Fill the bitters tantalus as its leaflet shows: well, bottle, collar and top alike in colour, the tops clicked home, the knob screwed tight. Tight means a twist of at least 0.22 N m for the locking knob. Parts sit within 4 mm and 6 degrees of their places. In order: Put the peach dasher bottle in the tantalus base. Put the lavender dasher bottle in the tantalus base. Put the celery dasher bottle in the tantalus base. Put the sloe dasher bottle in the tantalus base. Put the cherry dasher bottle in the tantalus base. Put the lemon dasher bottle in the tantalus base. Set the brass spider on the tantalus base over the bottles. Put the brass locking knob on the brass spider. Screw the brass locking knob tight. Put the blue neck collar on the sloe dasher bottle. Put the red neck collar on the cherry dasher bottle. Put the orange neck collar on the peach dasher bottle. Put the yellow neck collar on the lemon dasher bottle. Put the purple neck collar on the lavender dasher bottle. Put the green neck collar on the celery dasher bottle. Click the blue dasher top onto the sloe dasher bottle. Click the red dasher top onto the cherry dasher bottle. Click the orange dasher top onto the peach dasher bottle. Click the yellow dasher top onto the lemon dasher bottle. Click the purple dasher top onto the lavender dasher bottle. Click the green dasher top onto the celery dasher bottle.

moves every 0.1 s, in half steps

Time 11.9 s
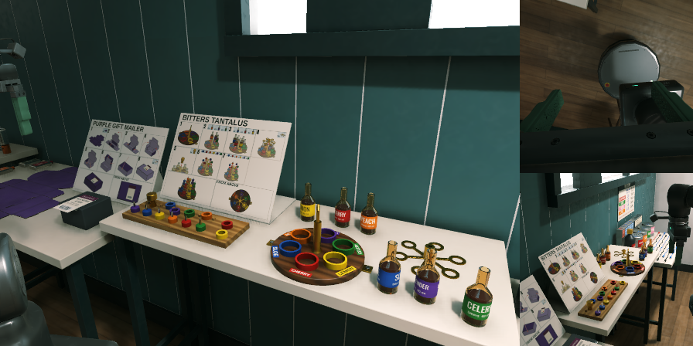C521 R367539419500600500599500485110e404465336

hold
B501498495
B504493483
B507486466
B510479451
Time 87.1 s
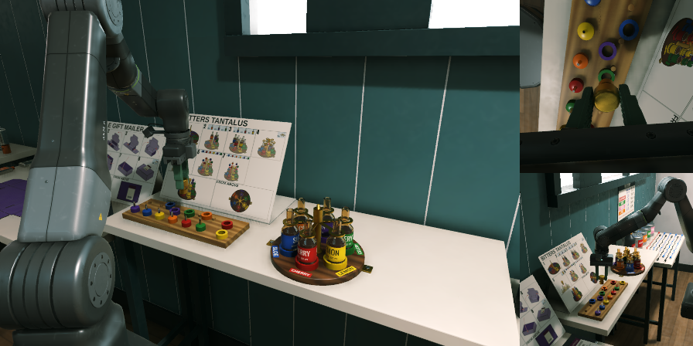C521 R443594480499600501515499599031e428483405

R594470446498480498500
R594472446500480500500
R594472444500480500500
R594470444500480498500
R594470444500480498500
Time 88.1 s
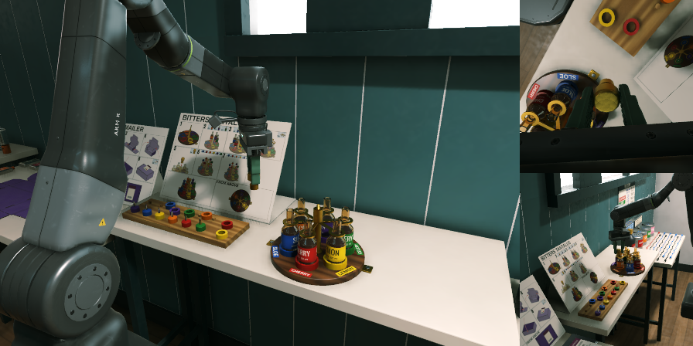C521 R495580450500600501476499597031e447475386

R594472446498480500500
R594474446500480498500
R592478446500480498500
R590482446500480498500
R577494453500484500500
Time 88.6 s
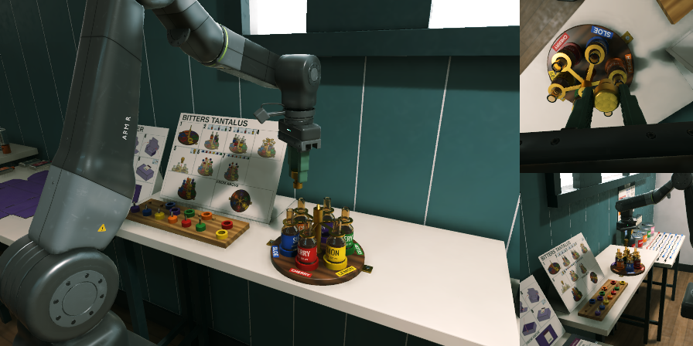C521 R521574436500600500458500591031e457475382

R557508464500490500500
R534516478
R515516489
R502510496
hold
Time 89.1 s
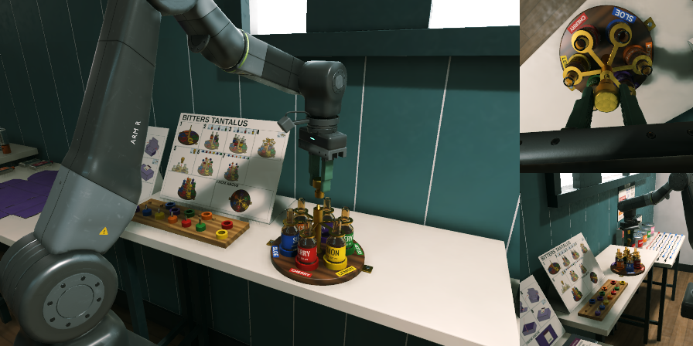C521 R530577431500600500454500589031e462477382

hold
hold
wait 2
R494498502
hold
hold
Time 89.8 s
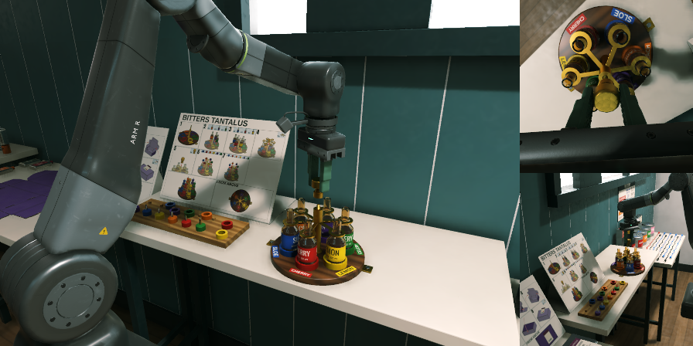C521 R529578431500600500454500589031e462477382

hold
R498508498
R498520498
R498524498
R498520498
R498514496
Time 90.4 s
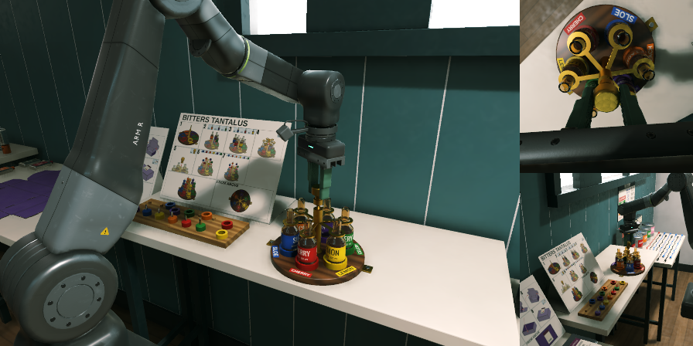C521 R529582431500600500454500589031e464478384

R498510498
R498506500
R498502498
hold
hold
R498502498500544500500
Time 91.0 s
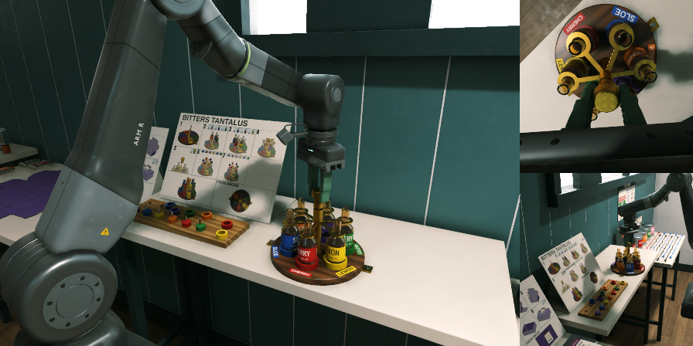C521 R529584431500600500454500589031e464479384

R498502498500590500500
R498502498500608500500
R498502498500610500500
R498502498500610500500
R498502498500610500500
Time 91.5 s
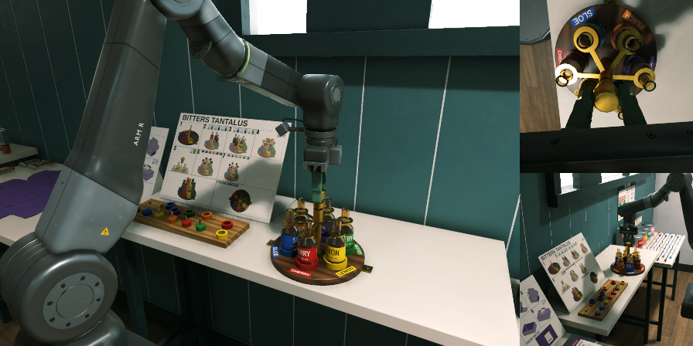C521 R529584431500600500544500590031e464479384

R498502498500610500500
R498502498500610500500
R498502498500610500500
R498500498500610500500
R498500498500610500500
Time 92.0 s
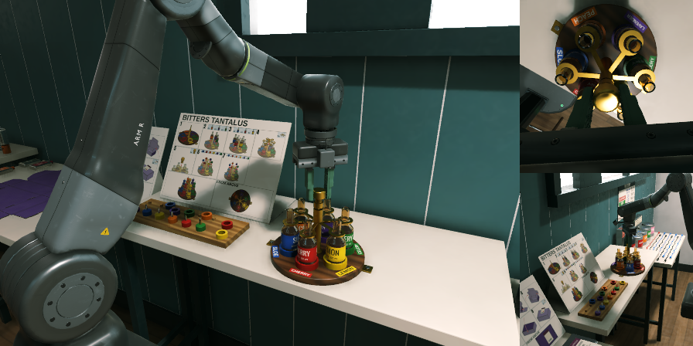C521 R529584431500600500600500510031e464479384

R498500498500610500500
R498500498500610500500
R498500498502610500500
R496500498502608500500
R496500498500608500500
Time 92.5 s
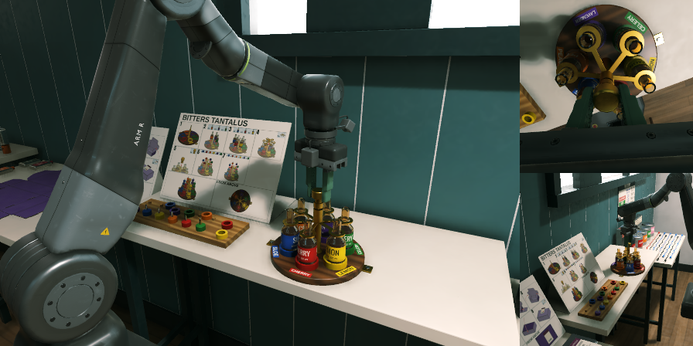C521 R529584431501600500560500420031e464479384

R496500498500608500500
R496500498500608500500
R496500498500610502500
R496500498502610502500
R496500498500608500500
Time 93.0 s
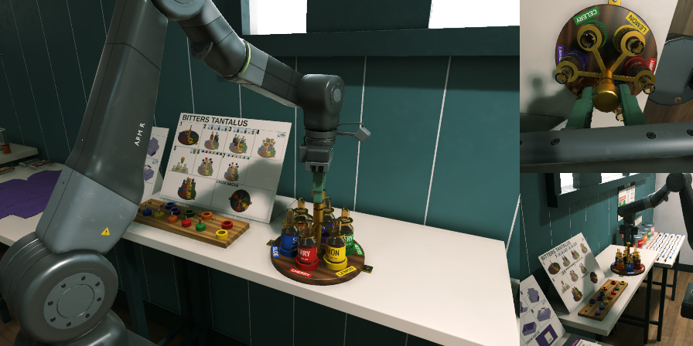C521 R529584431500600500462500407031e464479384

R496500498500608500500
R496500498500608500500
R496500498500610500500
R496500498502610500500
R496500498502608500510
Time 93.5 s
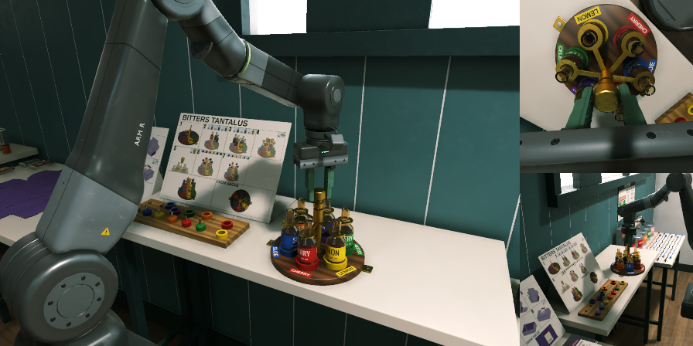C521 R529584431500600500401500484031e464479384

R498500498500608500508
R498500498500602500500
R498500498500564500500
R498498500
hold
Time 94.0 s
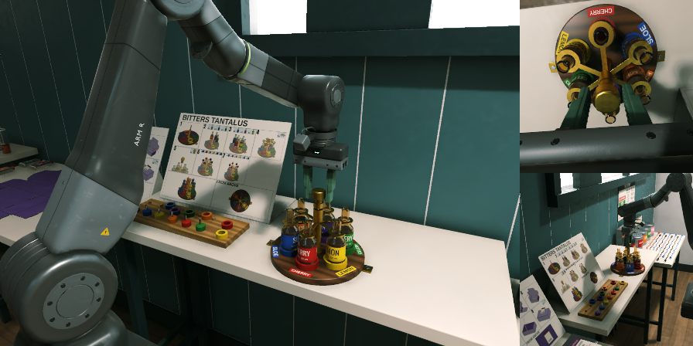C521 R529584431500600500413500550039e464479384

R498498500500500500500
hold
hold
R498500498500454500500
R498500498500408500500
R498498498500390500500
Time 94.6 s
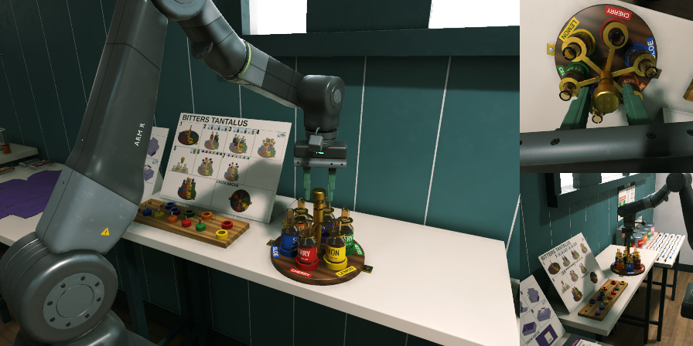C521 R529584431499600500400499509039e464479384

R498498500500388498500
R498498500500388498500
R498498498500390500500
R498498498500390500500
R498498500500388500500
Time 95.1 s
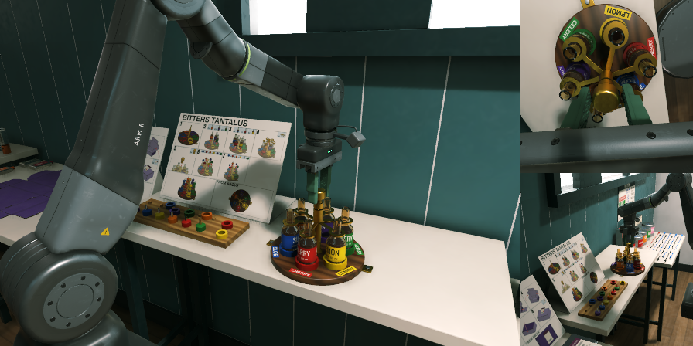C521 R529584431500600500443500418039e464479384

R498498500500388500500
R498500498500390500500
R498500498500390500500
R498498498498388500500
R498498500498388500500
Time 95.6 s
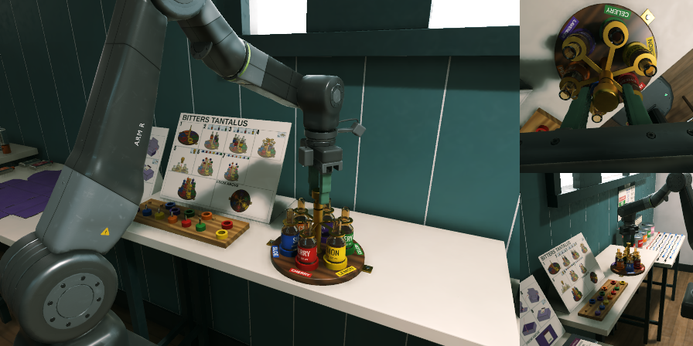C521 R529584431500600499542499409039e464479384

R498498500500390500500
R498498498500390500500
R498498498500388500500
R498498500500388500500
R498498500500390500500
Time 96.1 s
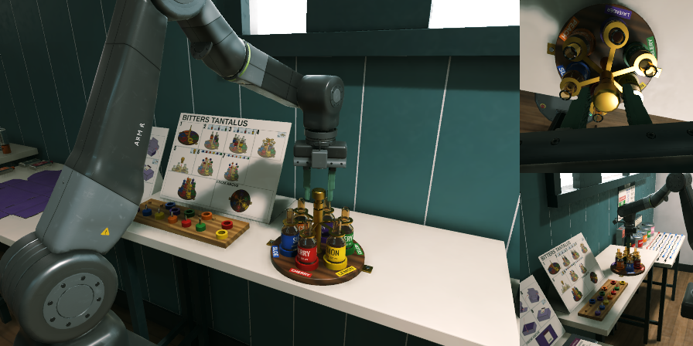C521 R529584431500600500600500491039e464479384

R498498498500390500500
R498498498500388500500
R498500498500388500500
R498500500502390500500
R498498500502390500500
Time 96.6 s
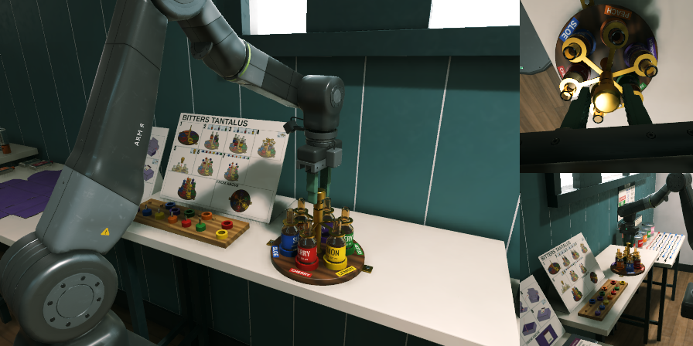C521 R529584431500600500558500581039e464479384

R498498498500390498500
R498498498500388498500
R498498498500388500500
R498498498500390500500
R498500500500398500500
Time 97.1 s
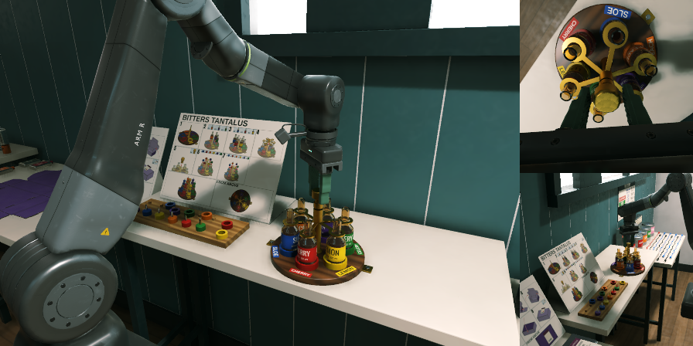C521 R529584431500600500460500591039e464479384

R498498500500434500500
hold
R498498498
R498498498500500500461
hold
hold
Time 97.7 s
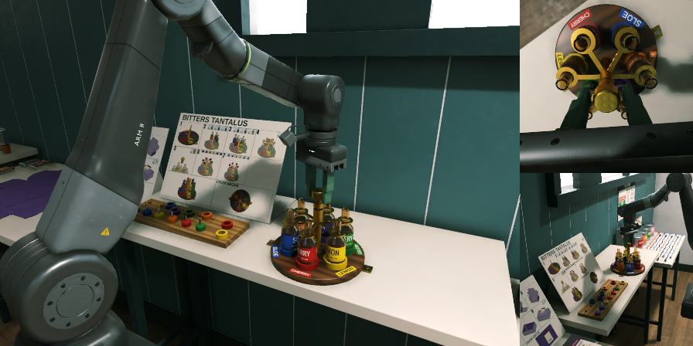C521 R529584431499600500442500582039e464479384

hold
hold
hold
R498500498500508498500
R498500498500548498500
R498500498500588500500
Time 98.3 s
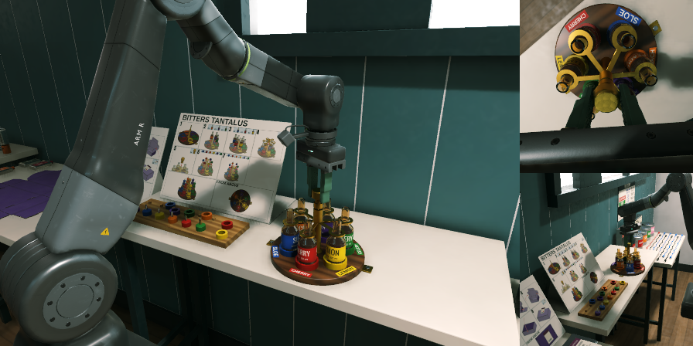C521 R529584431500600500455500589031e464479384

R498500498500606500500
R498500498500610500500
R498498498500612500500
R498498498500612500500
R498498498500612500500
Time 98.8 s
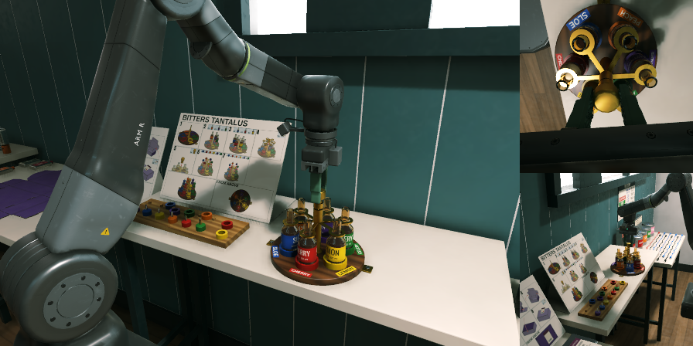C521 R529584431500600500553500585031e464479384

R498498498500612500500
R498498498500610500500
R498498498500610500500
R498498498500612500500
R498498498500612500500
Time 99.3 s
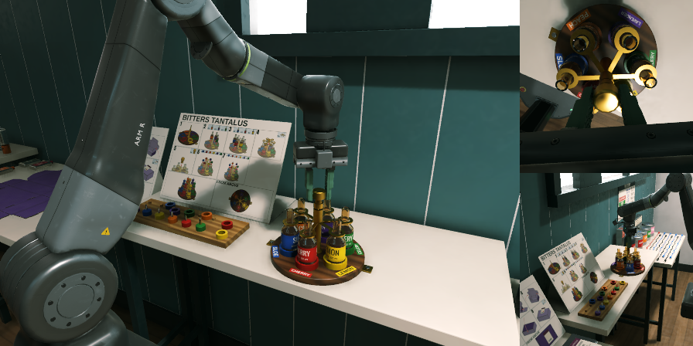C521 R529584431500600500600500496031e464479384

R498498498500612500500
R498498498500612500500
R496498498500610500500
R496498498500610500500
R496498498500612500500
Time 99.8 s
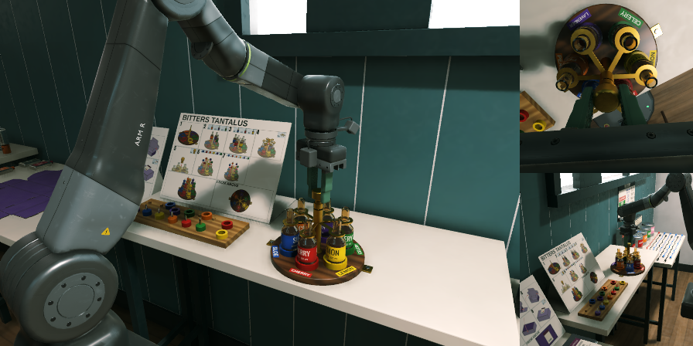C521 R529584431500600500547500412031e464479384

R496498498500612500500
R496498498500612500500
R496498498500612500500
R496498498500610500500
R496498498500610500500
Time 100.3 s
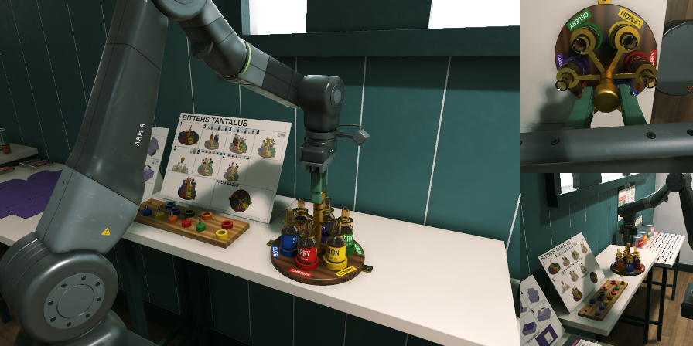C521 R529584431500600500447500415031e464479384

R496498498500612500500
R496498498500612500500
R496498498500612500500
R496498498500610500510
R496498498500610500508
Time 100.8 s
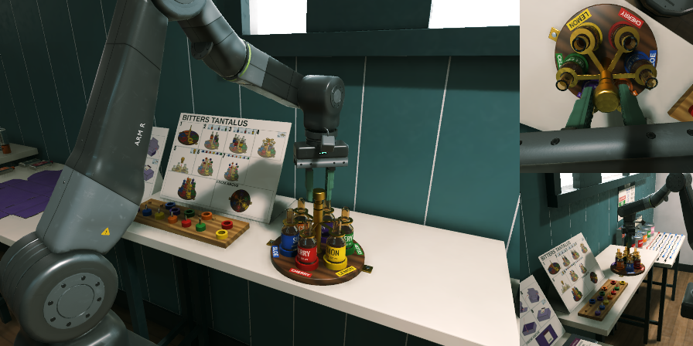C521 R529584431500600500400500503031e464479384

R498498498500604500500
R498496500500566500500
hold
hold
hold
hold
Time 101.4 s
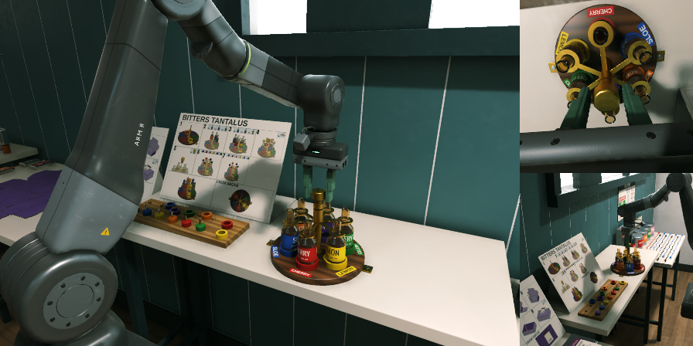C521 R529584431499600500413500550039e464479384

hold
R498500498500454500500
R498500498500408500500
R498498498500392500500
R498498500500390500500
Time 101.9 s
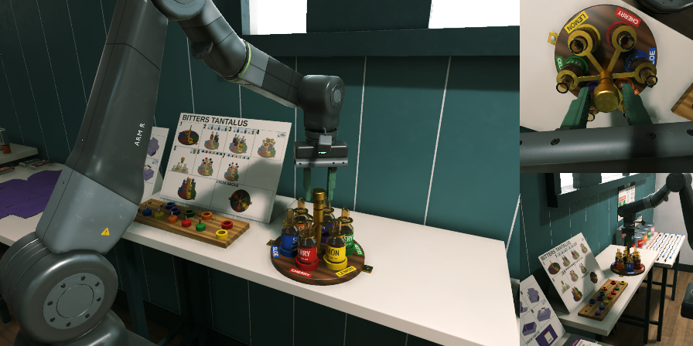C521 R529584431500600500401499488039e464479384

R498498500500388500500
R498498498500388500500
R498498498500390500500
R498498498500390500500
R498498500500388500500
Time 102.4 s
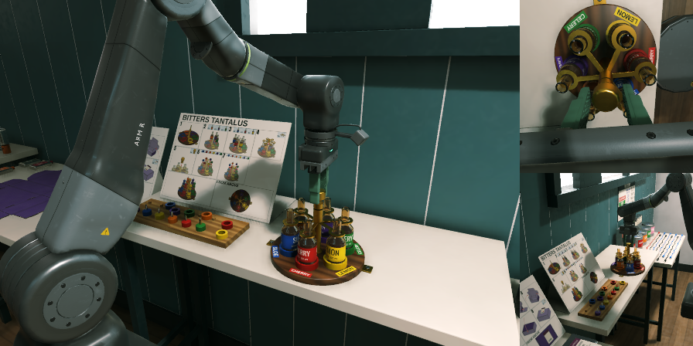C521 R529584431500600499461499408039e464479384

R498498500500388500500
R498500500500390500500
R498500498500390500500
R498498498500388500500
R498498498500388500500
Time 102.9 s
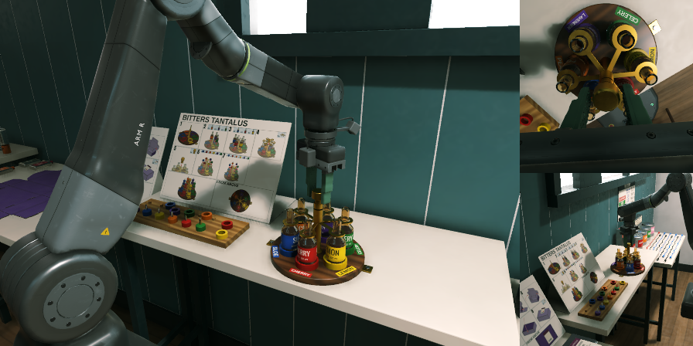C521 R529584431500600500560500420039e464479384

R498498498500390500500
R498498500500390500500
R498498500500388500500
R498500500500388500500
R498500498500390500500
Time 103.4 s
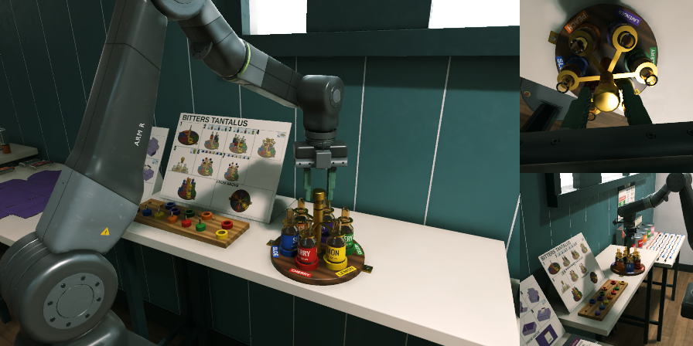C521 R529584431500600500599500512039e464479384

R498498498500390498500
R498498498500388498500
R498498498500388500500
R498498498500390500500
R498498500500390500500
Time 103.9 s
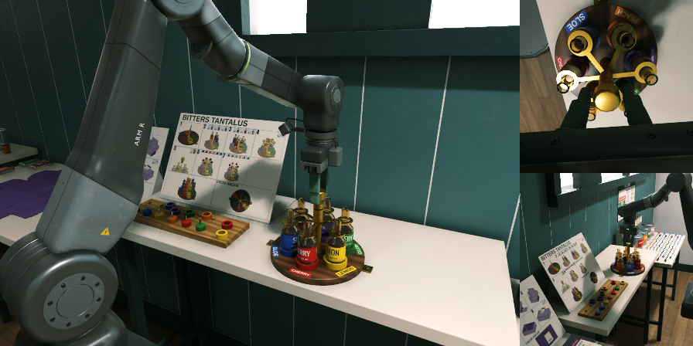C521 R529584431500600500540500592039e464479384

R498498500500388500500
R498498498500388500500
R498498498500390498500
R498498498500398498500
R498498500500436500500
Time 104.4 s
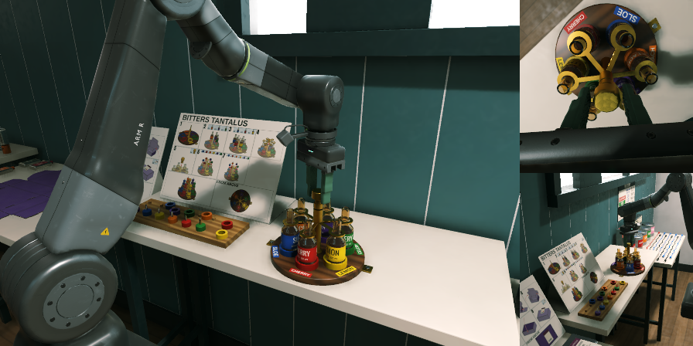C521 R529584431500600500447500584039e464479384

R498500500500476500500
hold
R498498498500500500461
hold
hold
hold
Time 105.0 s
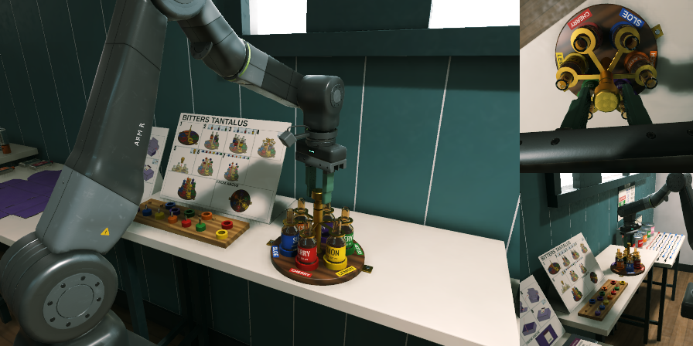C521 R529584431500600500443500582039e464479384

hold
hold
R498498498500508500500
R498498498500546500500
R498498498500588500500
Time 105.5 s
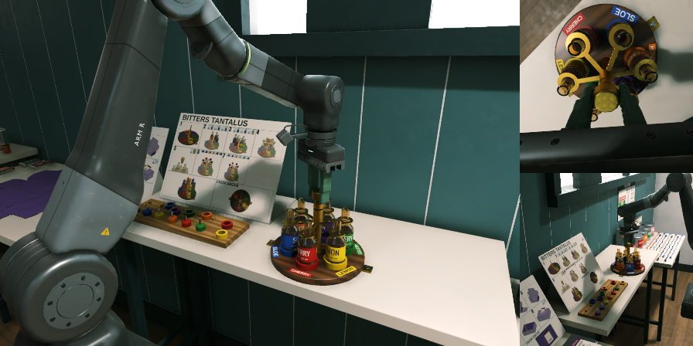C521 R529584431500600500464500593031e464479384

R498498498500608500500
R498498498500610500500
R498498498500612500500
R498498498500612500500
R498498498500610500500
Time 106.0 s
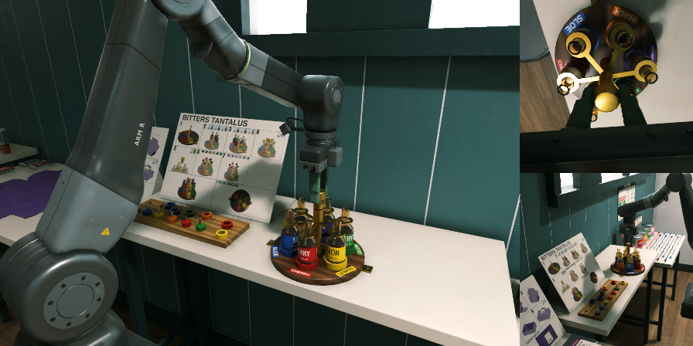C521 R529584431500600500562500579031e464479384

R498498498500610500500
R498498498500612500500
R498498498500612500500
R498498498500612500500
R498498498500612500500
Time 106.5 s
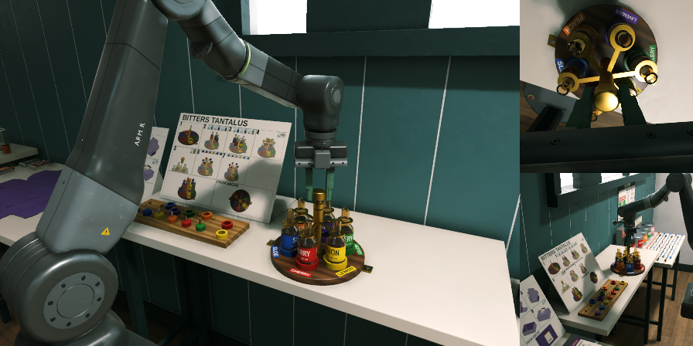C521 R529584431500600500599500486031e464479384

R498498498500610500500
R498498498500610500500
R498498498500612500500
R496498498500612500500
R496496498500612500500
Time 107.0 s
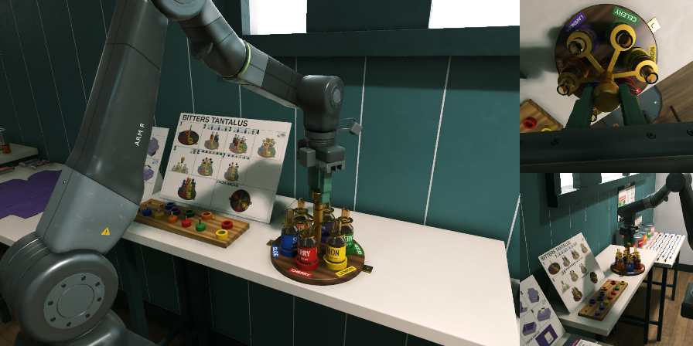C521 R529584431500600500537500407031e464479384

R496496498500612500500
R496496498500610500500
R496496498500610500500
R496496498500612500500
R496496498500612500500
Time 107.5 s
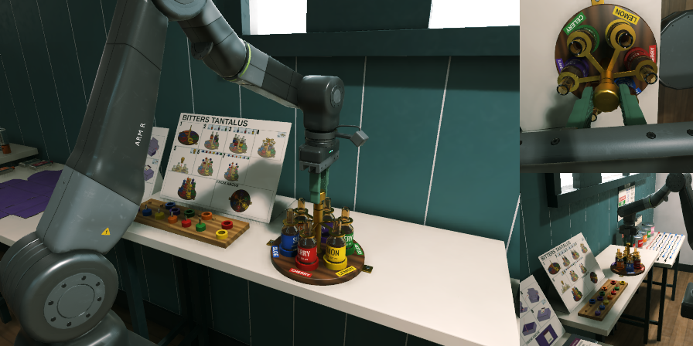C521 R529584431500600500439500421031e464479384

R496496498500612500500
R496496498500610500500
R496496498500610500500
R496496498500612500510
R498496498500612500508
